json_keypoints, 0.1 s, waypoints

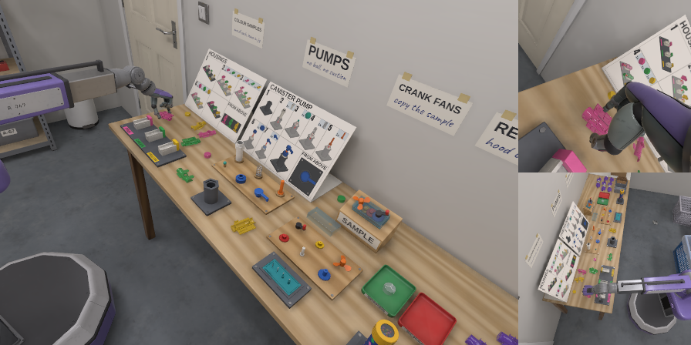R 780 -85 43, -2 -21 -98, 100 -7 -1, 24, tips 15 14 122, 15 74 123, 7 32 74, -8 29 67, -17 31 59. Base. Camera -91 -1044 745, 69 35 -63, 52 -85 10
{"arm": {"points": [783.3, -59.4, 160.0, 758.4, -83.2, 43.0, 802.4, -86.1, 42.6], "thumb": [15.0, 14.2, 122.1], "index": [15.1, 74.3, 123.3], "middle": [6.9, 32.4, 74.0], "ring": [-8.0, 28.6, 67.3], "little": [-16.6, 30.5, 58.8]}, "base": [0.0, 0.0, 0.000]}

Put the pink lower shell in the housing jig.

{"arm": {"points": [784.4, -47.0, 189.8, 766.1, -73.0, 73.2, 795.9, -71.4, 72.0], "thumb": [15.9, 22.8, 121.1], "index": [15.6, 67.0, 122.9], "middle": [6.8, 32.3, 73.9], "ring": [-8.2, 28.2, 66.4], "little": [-16.1, 30.6, 59.4]}, "base": [-0.1, 0.6, 0.000]}
